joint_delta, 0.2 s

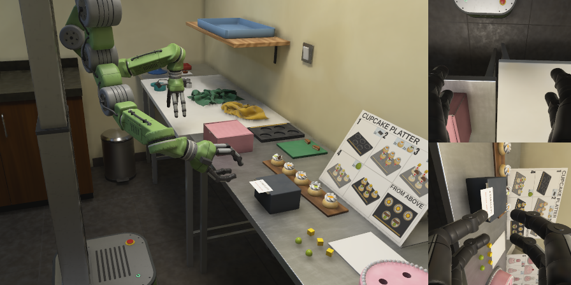R joints 73 -15 47 57 88 -90 -56, 411 -561 161, 88 1 -47, 47 1 88, 28, tips 18 -22 147, 18 22 147, -18 22 147, -18 -22 147. L joints -15 -31 60 78 51 -136 -24, 399 115 129, 0 0 -100, 0 100 0, 126, tips 18 74 147, 18 -75 147, -18 -74 147, -18 74 147. Torso joints 835. Base. Camera -16 -1580 724, 31 86 -40, 94 -33 2

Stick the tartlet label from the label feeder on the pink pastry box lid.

R498500499500499503498501t500500500i500500500m500501500r500500500 L502499501501502499499500t500500500i500500500r500499500 B500500500
